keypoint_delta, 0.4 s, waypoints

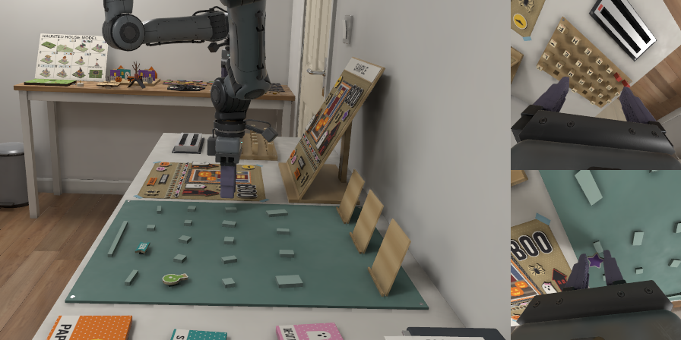R -44 361 1051, 0 100 0, -5 0 -100, 29. L -60 222 1648, 0 100 0, -53 0 85, 94. Base. Camera 1214, 1 29 96, 100 -4 0

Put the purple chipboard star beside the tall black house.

R499518589483501493515501507 L500500500 B500500500
